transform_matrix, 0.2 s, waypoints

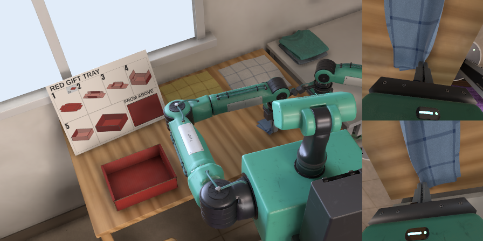R 512 -298 787, 0 0 -100, 99 16 0, 2. L 477 -98 787, 0 -1 -100, -98 -18 0, 2. Base. Camera -546 412 2040, 68 -10 -72, -24 -97 -9
right matrix: -0.162 0.987 -0.002 0.512 0.987 0.162 0.002 -0.298 0.002 -0.002 -1.000 0.787; gripper: 0.002
left matrix: 0.176 -0.984 -0.002 0.477 -0.984 -0.176 -0.008 -0.098 0.008 0.003 -1.000 0.787; gripper: 0.002
base: 0.000 0.000 0.000

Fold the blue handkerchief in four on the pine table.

right matrix: -0.161 0.987 -0.004 0.503 0.987 0.161 0.002 -0.300 0.003 -0.004 -1.000 0.782; gripper: 0.000
left matrix: 0.176 -0.984 -0.003 0.468 -0.984 -0.176 -0.008 -0.100 0.008 0.004 -1.000 0.782; gripper: 0.001
